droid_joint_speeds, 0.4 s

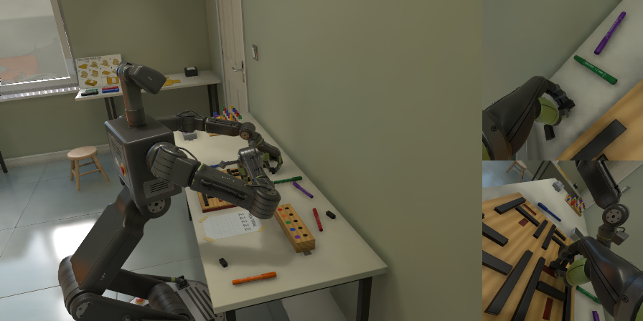R joints 59 41 -71 117 60 -48 1, 431 -14 60, 19 16 -97, 33 92 21, 10, tips 15 33 124, 24 57 126, 7 58 126, -10 43 56, -22 42 51. L joints 76 23 -87 72 64 -47 23, 621 50 19, 2 -1 -100, -85 53 -2, 10, tips 15 -35 124, 23 -61 125, 6 -60 125, -10 -41 59, -21 -40 53. Torso joints 324. Base. Camera -311 -1300 832, 45 79 -42, 85 -52 -7

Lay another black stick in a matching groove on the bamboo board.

[0.00, 0.00, 0.00, 0.00, 0.00, 0.00, 0.00, 1.00, 0.000, 0.000, 0.000, 0.000, 0.000, 0.000, 0.000, 0.000, 0.000, 0.000, 0.000, 0.000, 0.000, 0.000, 0.000, 0.09, 0.02, 0.04, 0.05, 0.06, -0.12, -0.01, 1.00, 0.000, 0.000, 0.000, 0.000, 0.000, 0.000, 0.000, 0.000, 0.000, 0.000, -0.002, -0.003, -0.001, -0.003, -0.002, 0.000, 0.000, 0.000, 0.000]
